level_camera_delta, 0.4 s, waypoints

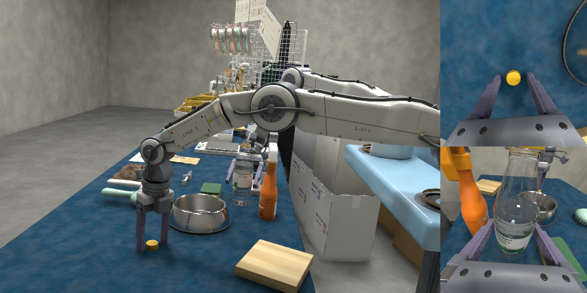R 95 388 1129, -25 38 -89, -96 0 27, 79. L -138 454 822, -5 100 5, 75 0 66, 56. Camera 468, 2 24 97, 100 -7 0

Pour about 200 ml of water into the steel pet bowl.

R500500500500500500492 L500500500500500500491
